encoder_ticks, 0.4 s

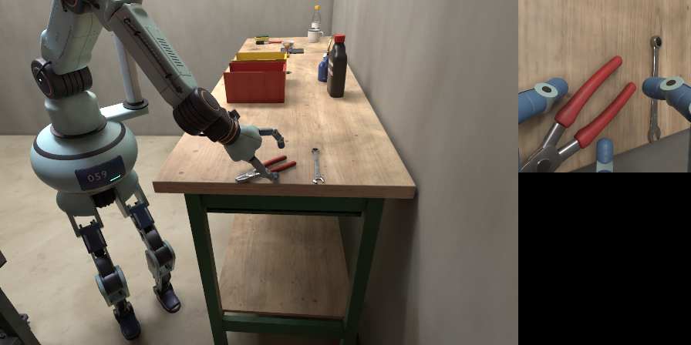R joints -14 39 90 62 47 -58, 532 309 30, 5 70 -71, 89 29 35, 78, tips 0 -46 147, 41 24 147, -41 24 147. Torso joints 262. Camera 1078 -158 446, -66 52 -53, 64 77 -4
1892,2488,3069,2753,2584,1386,78,0,-46,147,41,24,147,-41,24,147,262

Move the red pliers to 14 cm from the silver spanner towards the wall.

1896,2495,3069,2758,2583,1375,47,0,-29,145,23,14,144,-24,14,144,262
